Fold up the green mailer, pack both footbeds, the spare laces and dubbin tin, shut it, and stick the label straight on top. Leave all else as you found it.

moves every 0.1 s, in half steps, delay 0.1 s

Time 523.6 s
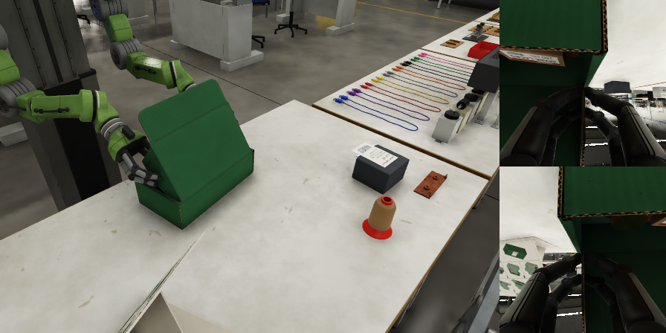C537 R445636415570549448560499580000t518494646i518507646m482507646r482494646e331616479 L486636473571549449558501582000t518508646i518494646m482493647r482507646e390610561

Lt500501499i500498499m500498499r500501499
Ri500471482r500527484 Lt500501499i500498499m500498499r500502499
Lt500504500i500495500m500495500r500505500
Lt500505500i500494501r500506500
Lt500505500
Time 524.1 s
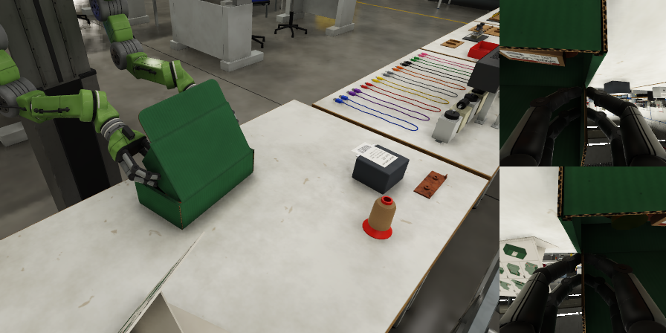C537 R445636415570549448560499580000t518494646i518507646m482507646r482494646e331616479 L487637473571549449558501582005t518511646i518491645m482490646r482510646e390610561

Lt500502500m500498500
L500500500499500498500
L500500500492500488500
L501502502484500478500r500500501
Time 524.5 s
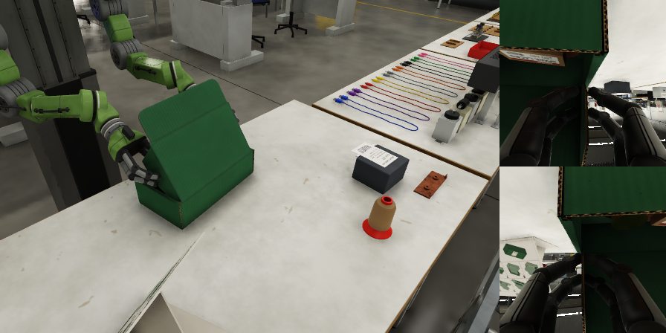C537 R445636415570549448560499580000t518494646i518507646m482507646r482494646e331616479 L487637472571548449558501582013t518515646i518486646m482486646r482515646e390611561

L499504503480500471500
L498504501480500471500
L496502499485500480500
hold
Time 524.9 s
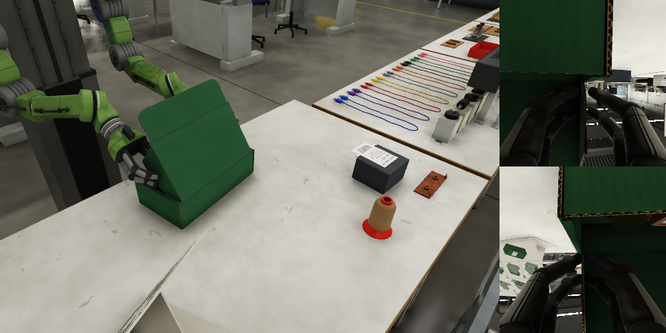C537 R445636415570549448560499580000t518494646i518507646m482507646r482494646e331616479 L487637472578529445558501582013t518515646i518486646m482486646r482515647e387614564

hold
hold
Lt500498500i500502500m500502500r500497499
Lt500496500i500504500m500504500r500494499
Lm500504500r500495500
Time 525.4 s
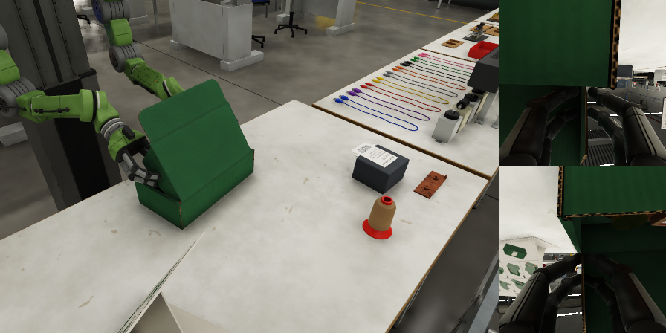C537 R445636415570549448560499580000t518494646i518507646m482507646r482494646e331616479 L487637472579524444558501582011t518514646i518487646m482486646r482514646e386615565

Lt500496500i500504500m500505500r500496500
Lt500496500i500504500m500505500r500496500
Lt500501500i500504500m500505500r500495500
Li500505500m500505500r500498500
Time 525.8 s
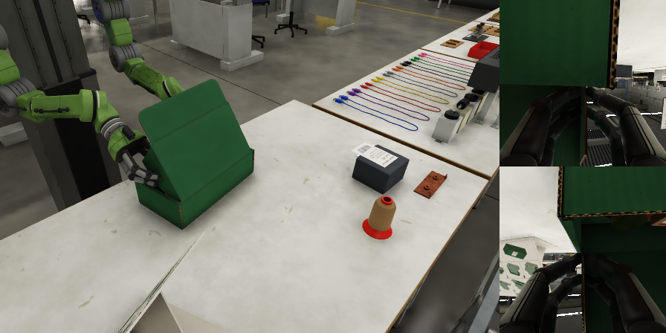C537 R445636415570549448560499580000t518494646i518507646m482507646r482494646e331616479 L487637472579524444558501582003t518510647i518491646m482492647r482509647e386615565

Lt500495498i500505497m500506497r500494497
Lt500486494i500516491m500518490r500482490
Lt500479490i500525484m500528483r500472483
Lt500478489i500527483m500530481r500470481
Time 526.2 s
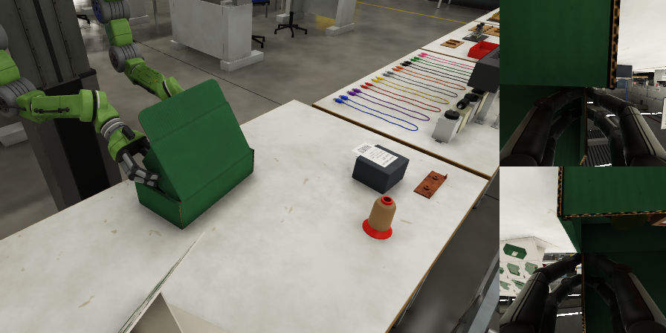C537 R445636415570549448560499580000t518494646i518507646m482507646r482494646e331616479 L487637472579524444558501582000t518508646i518495645m482494646r482507646e386615565

hold
Li500527483r500471482
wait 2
Rt500511494i500484492m500484492r500515493
Rt500501500i500499500m500499500r500501500
Rt500499500i500501500m500501500r500499500
Rt500499500i500502500m500501500r500499500
Rt500498499m500501499r500499499
Rt500498499i500502499m500502499r500498499
Rt500491500i500508500m500509500r500491500
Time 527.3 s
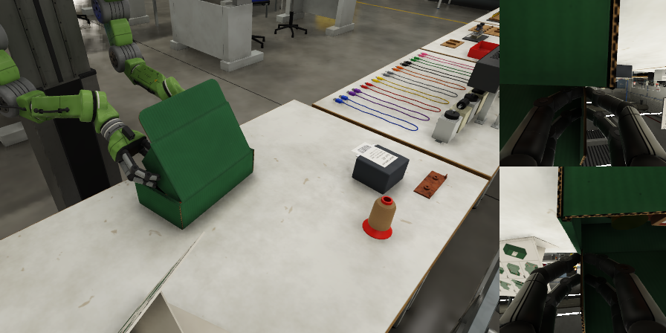C537 R445636415570549448560499580003t518490646i518509646m482509646r482491646e331616479 L487637472579524444558501582000t518508646i518495645m482494646r482507646e386615564

Rt500484500i500514501m500514501r500483500
Rt500478499i500518501m500518501r500481500
Rt500482499i500520500m500519500r500481500
Rt500486500i500518500m500518500r500483500
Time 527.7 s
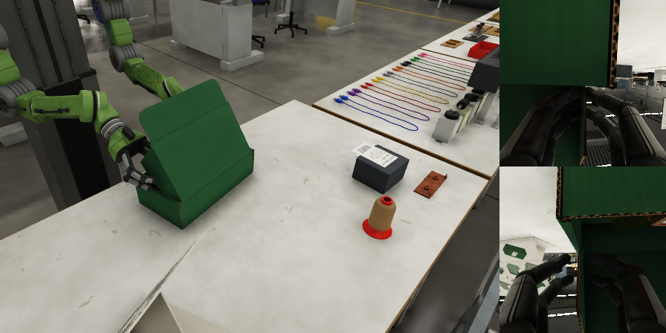C537 R445636415570549448560499580036t518471646i518524647m482524647r482475646e331616479 L487637472579524444558501582000t518508646i518495645m482494646r482507646e386615565

hold
hold
Ri500503500
R483486512
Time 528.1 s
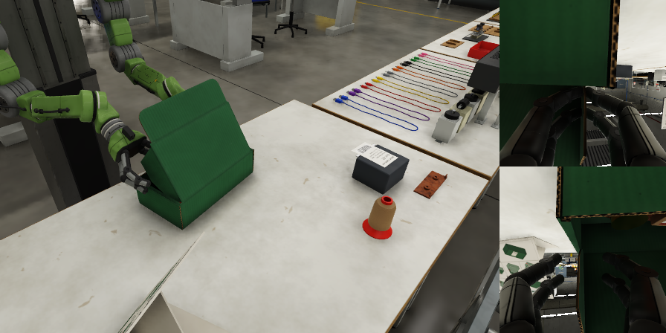C537 R445636415570549448560499580061t518461646i518538647m482538647r482461646e331616479 L487637472579524444558501582000t518508646i518495645m482494646r482507646e386615565

R454468533
R440456540499498504500
R445456529496492512500
R458460508492488520500
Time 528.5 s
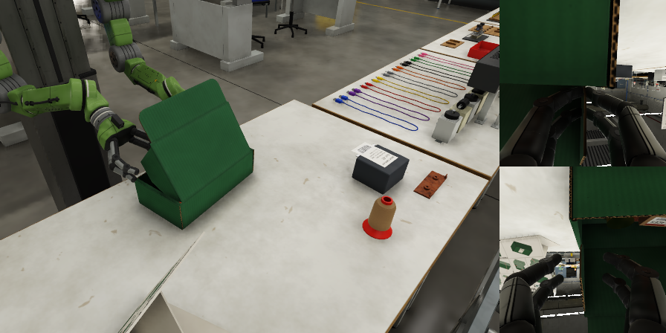C537 R436630421570550449559500581062t518461646i518539647m482539647r482461646e324614482 L487637472579524444558501582000t518508646i518495645m482494646r482507646e386615565

R471468489490484527500 Lt501479488i500526484
R480470477491482529500
R481470475489480531500e529482492 Le500502500
R480470477489480531500
